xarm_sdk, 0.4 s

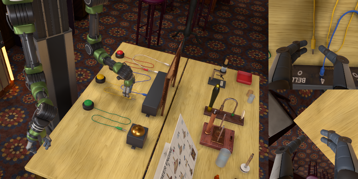R 502 -399 122, 0 0 -100, 0 100 0, 40, tips 0 -29 145, 12 28 147, -12 28 147. L 365 284 47, 3 1 -100, -47 88 -1, 31, tips 0 24 145, 12 -24 146, -12 -24 146. Base. Camera 1408 -619 1277, -56 51 -65, 63 77 7
right.set_servo_cartesian([502.2, -398.9, 121.8, 180.0, 0.2, 179.9])
right.set_gripper_position(268)
right.move_thumb(0.0, -28.9, 145.5)
right.move_index(11.5, 27.9, 146.7)
right.move_middle(-11.5, 27.9, 146.7)
left.set_servo_cartesian([365.4, 284.4, 47.2, -179.4, 1.9, -151.8])
left.set_gripper_position(206)
left.move_thumb(0.0, 23.6, 145.3)
left.move_index(11.5, -24.1, 146.1)
left.move_middle(-11.5, -24.2, 146.5)
base.move(0.0, 0.0, 0.0)

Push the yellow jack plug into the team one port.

right.set_servo_cartesian([502.4, -398.9, 121.8, 180.0, 0.2, 179.9])
right.set_gripper_position(270)
right.move_thumb(0.0, -29.0, 145.0)
right.move_index(11.5, 28.0, 146.2)
right.move_middle(-11.5, 28.0, 146.2)
left.set_servo_cartesian([365.5, 285.4, 14.3, -179.8, -0.1, -151.1])
left.set_gripper_position(144)
left.move_thumb(0.0, 15.3, 143.1)
left.move_index(11.5, -17.7, 145.3)
left.move_middle(-11.5, -17.4, 145.5)
base.move(0.1, 0.1, 0.0)
